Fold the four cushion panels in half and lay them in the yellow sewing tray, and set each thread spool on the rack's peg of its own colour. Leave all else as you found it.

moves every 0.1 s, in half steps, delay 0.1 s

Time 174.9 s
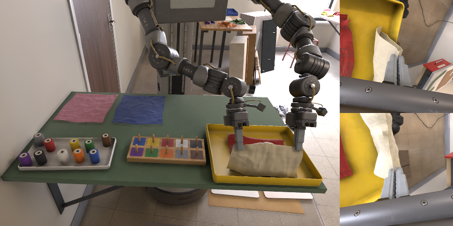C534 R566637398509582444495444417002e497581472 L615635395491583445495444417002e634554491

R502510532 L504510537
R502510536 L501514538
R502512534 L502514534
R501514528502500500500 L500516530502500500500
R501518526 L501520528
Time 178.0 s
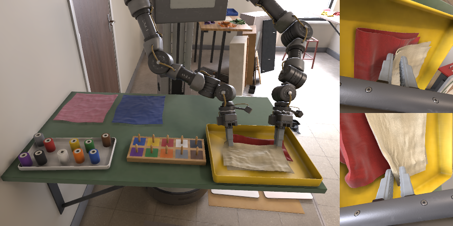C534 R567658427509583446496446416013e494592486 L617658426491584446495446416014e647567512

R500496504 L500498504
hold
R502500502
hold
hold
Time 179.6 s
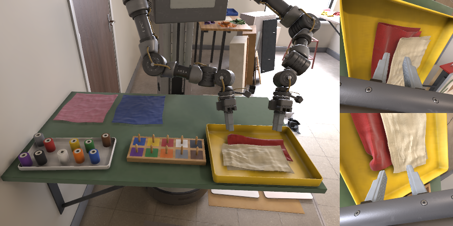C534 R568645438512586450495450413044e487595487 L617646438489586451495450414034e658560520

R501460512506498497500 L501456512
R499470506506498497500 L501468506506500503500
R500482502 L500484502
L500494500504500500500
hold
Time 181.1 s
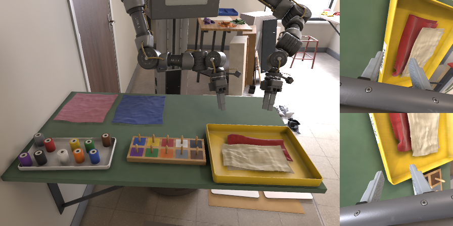C534 R562635464516588455496455411050e480595509 L612636464488589456495455411050e656554540

B498500493
B500500483
B498500470
L493494505 B495500459
R493496507 B494500449
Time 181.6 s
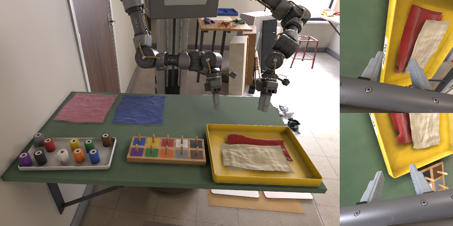C534 R556637462513588455491456411050e475595514 L606637460485589458491456411050e652554537

L494498499 B493500439
R497502496 B492501433
B492501427
B492501425
R498498504500502500500 Le500492496 B492501424
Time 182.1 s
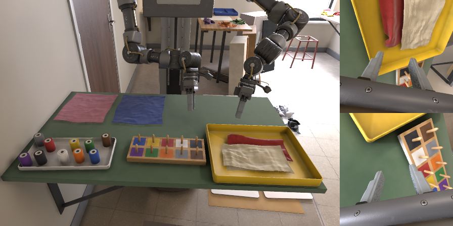C534 R524636460503588453470456415050e459596529 L572637446476589462470456415050e636554509

B491501423
L500498502500502500500 B492501427
B492501431
R502500498 B493501439
B494500446
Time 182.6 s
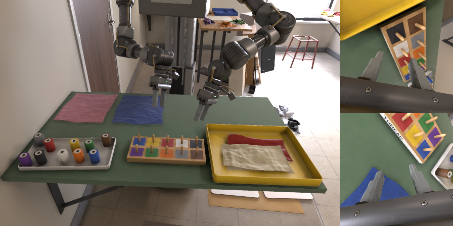C534 R488636467489588455447456427050e445595551 L530636440466589471447456427050e609553482

B495500457
L502500500 B496500466
R502500500 B498500478
L504500498 B499500490
R504500498500498500500 L504500498500498500500
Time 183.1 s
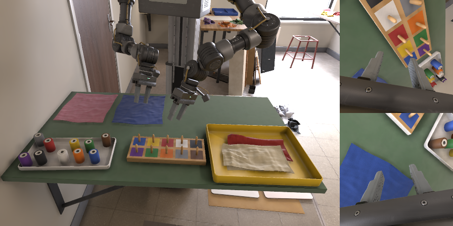C534 R470636475483588457437456436050e440595564 L507636442462589476437456436050e592553471

hold
hold
hold
hold
R491500505502496500500 L497500510500496500500
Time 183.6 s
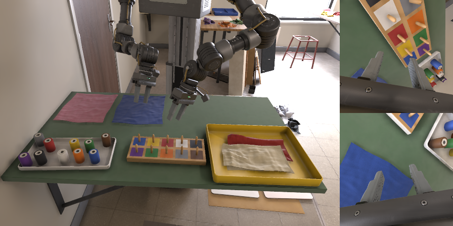C534 R470636475483588456437456436050e440595565 L507636442462589476437456436050e592553471

R484500512502492500500 L496500520502492498500
R473500521504488500500 L492500535502486498500
R464502530506482501500 L488500547502482496500
R458502533508478501500 L485500561504476497500
R453504539508476501500 L484500567505474495500
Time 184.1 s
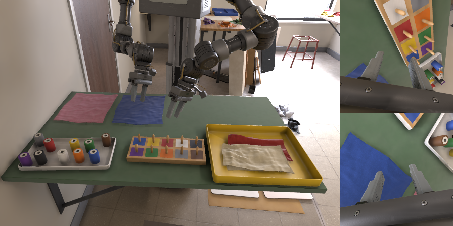C534 R465636479486590458443458430050e438598570 L506637448465590474442458430050e590555472

R455502539508474501500 L483502573505472495500
R457504539510474501500 L485504573505472495500
R459504537510474503500 L483504575507472495500
R463504538510476501500 L483504575507472495500e432520500
R465506538510476499500 L483506575509472495500e420506494
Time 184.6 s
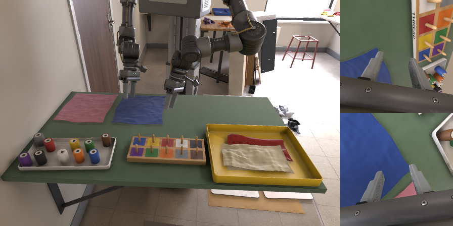C534 R454637488494593463461464416050e441603583 L502637466475593471459463416050e580561472

R467508538512478499497 L483508575511474495500e415490488
R469512539514478500500 L483510578515476496500e411482489
R471514539514478498497 L483514578517476496500e412482493
R473518539516478498500 L482518580517476496500e413484500
R475520537516478498500 L482522582517476496500e415486504
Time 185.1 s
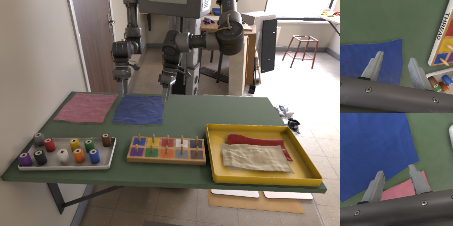C534 R446640498502596472479473406047e452605588 L497639485484596476478473406050e559560471

R478520534514480498500 L483522575514478498500e422486509
R482520530512482497500e508500503 L484520567512480497500e431486508
R489516523508486499500 L490514551510486497500e449488508
R492512517506490499500 L492510535508490499500e465494508
L498506518
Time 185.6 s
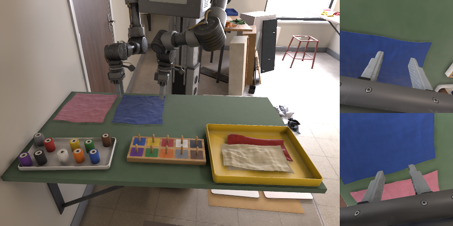C534 R441644506508598484494484401047e456605589 L493644503490598485494484401050e541556472

hold
hold
L500500500
hold
hold
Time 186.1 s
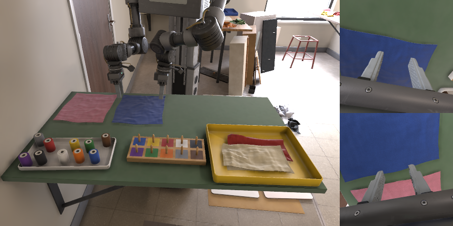C534 R441645507509599486496486401047e457605589 L493645505490599487496486401050e540556473

R498510502502500500500 L498508502502500498500
R498520502506500501500 L498520502504500498500
R498532502508500501500 L496532503506498499500
R496538503508500501500 L496540503508498499500
R495542505510500501500 L496542503510500499500
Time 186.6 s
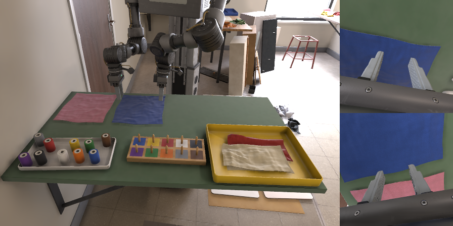C534 R440649507508599489497489401047e455605588 L493649506491599489497489401050e540559474

R493542505510498501500 L495542505510500499500
R494544503510498501500 L493542505510500499500
R496542503510500501500 L493542505510500497500
R496534503508500501500 L496536503
R496526502 L498526504504498498500
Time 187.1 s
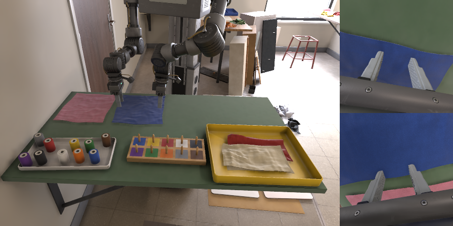C534 R439660508507600498497498400047e451604586 L491659507493600498497497400050e543564477

R498514502502500500500 L500514504504498500500
hold
hold
hold
hold
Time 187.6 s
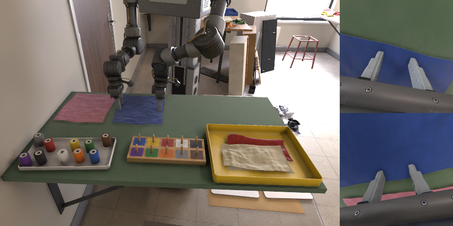C534 R438663509507600500497500400047e450604585 L491663507493600500498500400050e543566478

R500502500
R500504500 L500502500
R500504500 L500506500
R500504500 L500506500
R502506500 L498506500
R502506500
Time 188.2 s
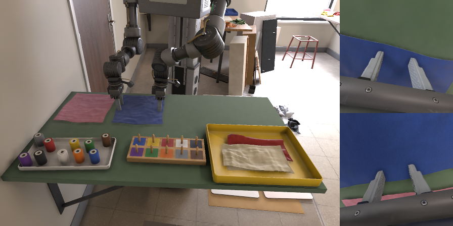C534 R438664509507600500497500400047e450604585 L491664507493600500498500400050e543567478

R500506500 L500504500
R500506502 L500506500
R500506502500500500490 L500506500500500500490
R500506500500500500490
R500506500500500500490 L500506500
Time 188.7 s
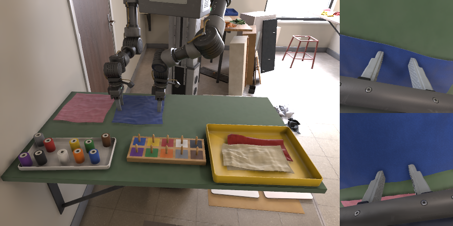C534 R438665509507600500497500400047e450604585 L490665507493600500498500400050e543567479

hold
R500506500500500500492 L502506500500500500490
L502504498500500500490
hold
R500504500 L500506498
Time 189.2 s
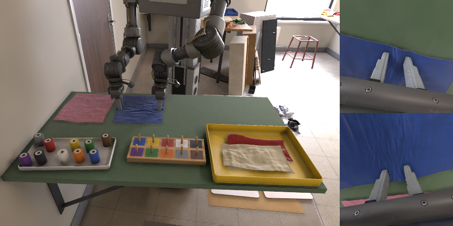C534 R438665509506600500497500400030e449604585 L490665508493600500498500400031e543567479

R500504500500500500490 L500506498500500498490
R500506500500500500490 L502504498500500500490
R500506500500500500503 L502504498500500500503
hold
R500504500500500498494 L500506498500502500490
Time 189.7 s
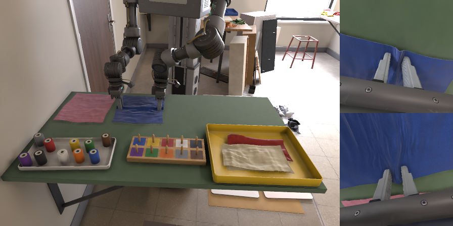C534 R439665509506600500497500400020e449604585 L490665507493600500498500400024e543567479

L500506498500502500490
R500506500500500500490 L500506498500500500490
L502504500
R500500498500500500503 L500500500500500500500
hold
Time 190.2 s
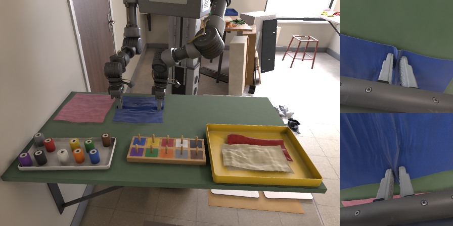C534 R439665509506600500497500400012e449604585 L490665507493600500497500400014e543567479

hold
hold
L500502498500500500503
hold
R500504500
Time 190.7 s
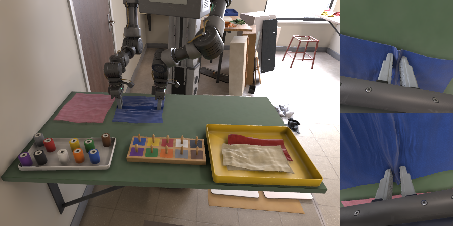C534 R439664509506600500497500400015e449604585 L490665507493600500497500400017e543567479

L500504500500500500496
hold
R500506500
hold
L500506500
hold
R500506500500500498492 L500504500500500500493
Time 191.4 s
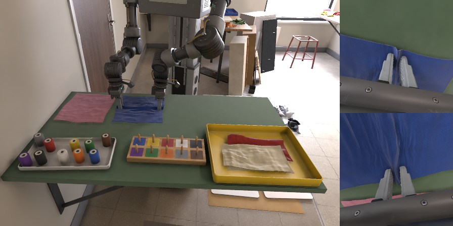C534 R439665509506600499497500400015e449604585 L490665507493600500497500400013e543567479

R500506500500500498492 L500504500500500500493
R500506500500500500492 L500506500500500500505
R500504502500500500503
R500506502500500500495 L500504500500500500495
R500506500
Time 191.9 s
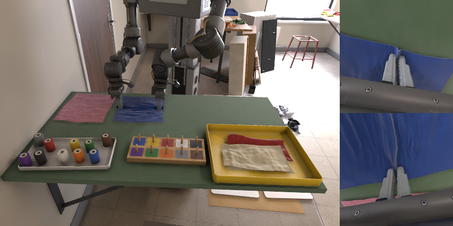C534 R439665509506600499497499400007e449604585 L490665507493600500497500400006e543567479

hold
L500506500
hold
hold
L500504500
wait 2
R500498500498500500500 L500496500498500500500
R500488502496500500500 L500488502496500500500
R500476502492500499500 L498476504492500501500
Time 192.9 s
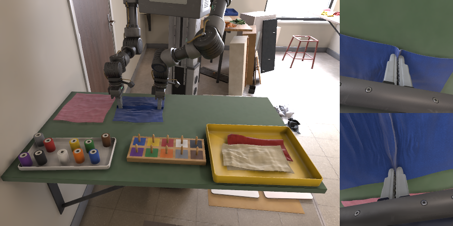C534 R439664509506600499497499400002e450604585 L490664507493600499497499400002e543567479

R500466502488500499500 L500466504488500501500
R500456502486500500500 L500456502486500500500
R500450502484500500500 L500450500484500500500
R500448498482500500500 L498448498480500500500e454466495
R500448496480500500500 L498448496480500500500e438452495
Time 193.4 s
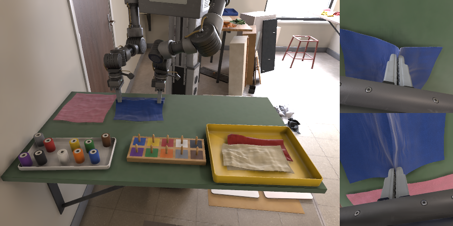C534 R439654509507599487497487401002e454606590 L490654508492599488497488401002e539564477

R499450494480502502500 L497448492480504502500e434442494
R499452492482506502500 L500450486480506502500e438442497
R499452488482508502500 L501450478480508500500e440438497
R502454486482508500500 L500452470482508500500e446436500
R500456482482508500500 L498456464482508500500e450434500
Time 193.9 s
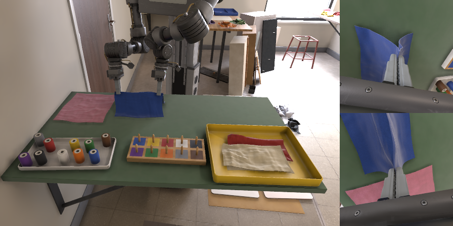C534 R438641507505595471494471404002e459606595 L490641504490595472493471405002e525551476

R500458482482508502500 L499458462482508502500e458438501
R500460482484510502500 L499460462484510502500e482458496
R500462482486512502500 L499462462486512500500e501472490
R500464480488516503500 L497464459488514501500e514474482
R501466478490516503500 L497466455488516503500e519470478
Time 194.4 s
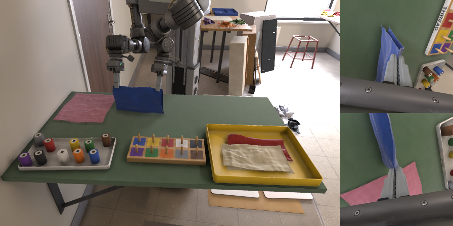C534 R439631502501591458486458410002e459606596 L489631495486591460486458410002e518538474

R503468476490516503500 L496468451490518503500e529466475
R505468474490516503500 L496470449490518503500
R505470476490516501500 L498472447490516503500
R505474476490516501500 L498474447490514503500
R507478479492514501500 L498478451492514503500
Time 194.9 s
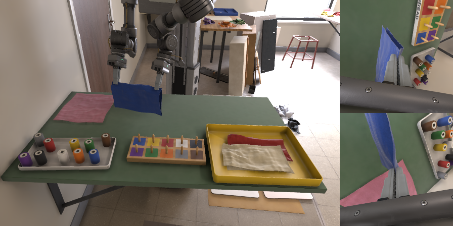C534 R439623496492586450474450417002e442606596 L489623482478586455474450417002e526530468

R504484482494510501500 L497484459494512503500
R504488486496508502500 L498488469496508502500
R503492492496506502500 L499492478496506502500
R500496496 L499494488
hold
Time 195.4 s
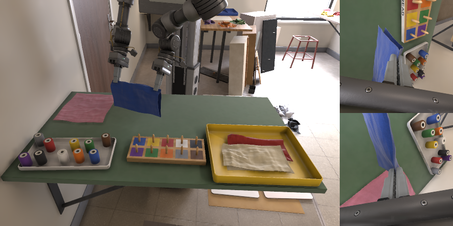C534 R440620493486584447469446422002e428603591 L488620473473584453469446422002e536526464

hold
hold
hold
hold
hold
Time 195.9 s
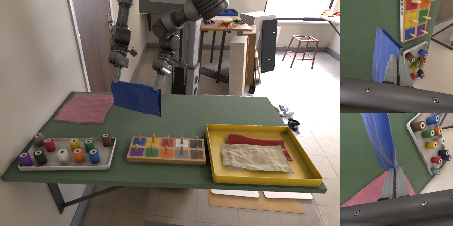C534 R440620493487584447469446422002e428603591 L488619473473584452469446422002e537526463

R500498500500502500500
hold
hold
hold
hold
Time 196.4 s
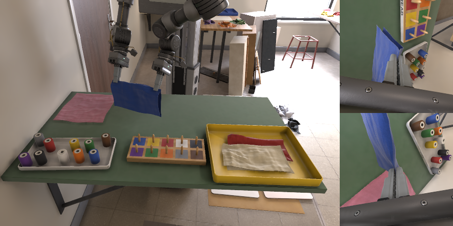C534 R440620493486584447468446422002e428603591 L488619473473584452469446422002e537526463

R500500502
L500500500 B500500502
B501500509
B502500522
B504500535
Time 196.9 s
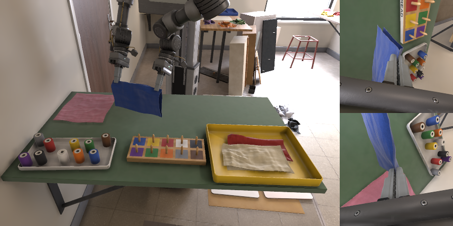C534 R442620492487584447470446422002e428603590 L490619473474584452470446422002e538526463

R502500496 B505500547
R504500497 L504502498 B506500556
L504500498 B507500564
R502500500500498500500 B507500570
B507501574
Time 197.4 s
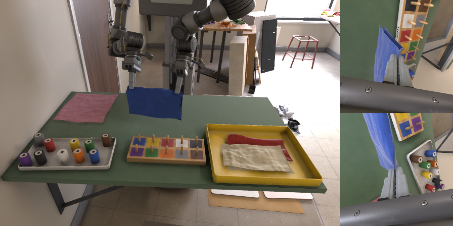C534 R464620476498584446486446417002e429603571 L515620467484584448486446417002e561526467

L502500502 B508501575
L502500502500498500500 B508501574
B508501571
B507501565
B506500559
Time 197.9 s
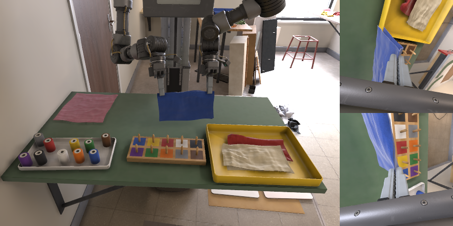C534 R499620462514584448510446416002e440603545 L550620468500584445510446417002e594526482

B505500549
R498498502 B504500539
L498498500 B503500528
B501500515
R496500502 L496500498 B505500506
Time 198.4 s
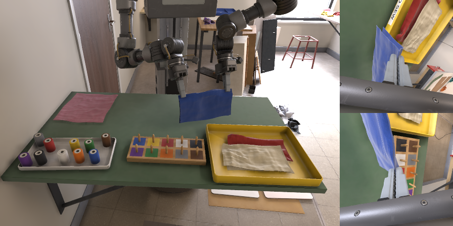C534 R519620459522584450523446419002e449603530 L569620473508584446523446419002e612526495

L496500500 B517500506
B532501512
B543501518
B547501519
B542501516
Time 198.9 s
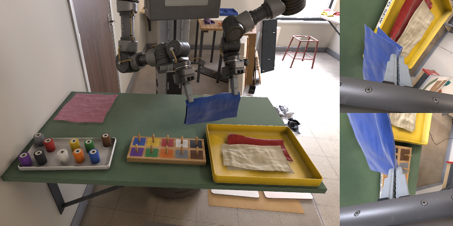C534 R527619446524584451526446420002e454604516 L576619462511584446527445420002e618526487

B530500512
R495492511
hold
hold
hold
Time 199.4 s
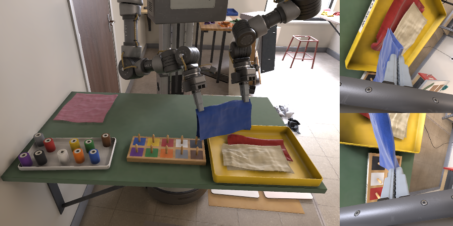C534 R534620435525584452529446421002e459604501 L582620453512584447529446421002e625526478

hold
hold
hold
hold
hold
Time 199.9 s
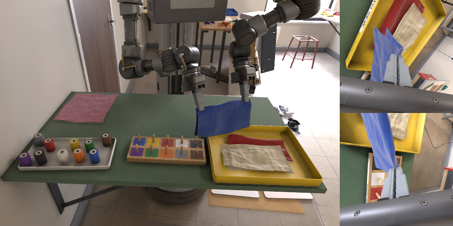C534 R534620435525584452529446421002e460604501 L583620452512584447529446421002e625526478

hold
hold
hold
hold
hold
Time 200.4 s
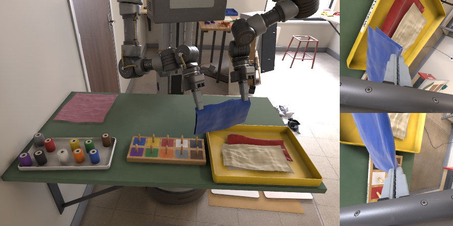C534 R534620435525584452529446421002e460604501 L582620453512584447529446421002e625526478

hold
hold
hold
hold
hold
